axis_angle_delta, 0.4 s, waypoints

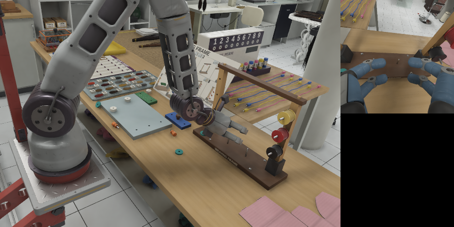R 789 -206 129, 80 -17 -58, -5 -98 21, 40, tips 18 -28 131, 18 28 131, -18 28 130, -18 -28 131. Base. Camera 119 -678 648, 54 67 -51, 81 -59 8

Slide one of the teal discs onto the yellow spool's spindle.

position: 1.1 12.7 -5.5; rotation: 0.27 0.96 -0.03 29.5; thumb: 0.0 0.1 0.0; index: 0.0 0.0 0.0; middle: 0.0 0.1 0.0; ring: 0.0 -0.1 0.0
base: 0.0 0.0 0.0
